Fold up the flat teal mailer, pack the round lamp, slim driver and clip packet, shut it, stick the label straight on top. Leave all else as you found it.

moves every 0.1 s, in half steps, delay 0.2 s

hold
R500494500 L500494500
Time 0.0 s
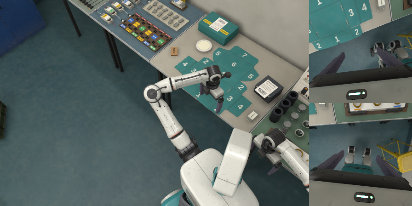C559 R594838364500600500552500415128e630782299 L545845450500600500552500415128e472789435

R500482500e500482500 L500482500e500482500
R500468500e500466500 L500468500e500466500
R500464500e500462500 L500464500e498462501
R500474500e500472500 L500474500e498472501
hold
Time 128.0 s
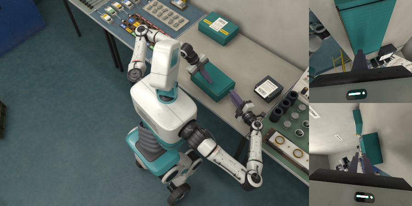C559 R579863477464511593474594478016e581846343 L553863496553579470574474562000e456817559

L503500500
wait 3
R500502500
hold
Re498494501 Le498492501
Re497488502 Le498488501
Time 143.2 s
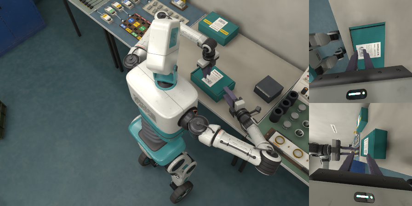C559 R569851471469524592508597477050e589792347 L546858507500600500578500563032e486785549

L460452543e446474517
L474470529
L486486512
hold
hold
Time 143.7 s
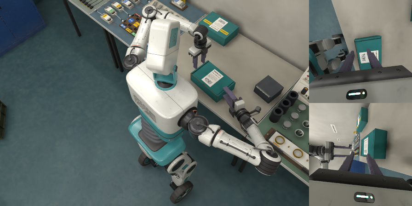C559 R569851471469524592508597477050e589793347 L536846517501600500578499562050e471778555

hold
hold
hold
hold
hold
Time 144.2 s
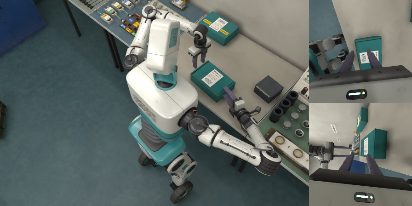C559 R569851471469524592508597477050e589793347 L536846517500600500578500562050e471778555

hold
hold
hold
hold
hold
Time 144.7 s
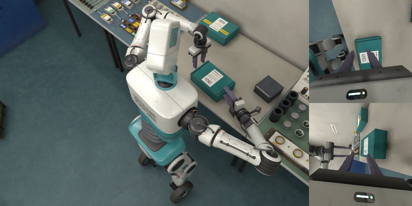C559 R569851471469524592508597477050e589793347 L536846517500600500578500562050e471778555

done
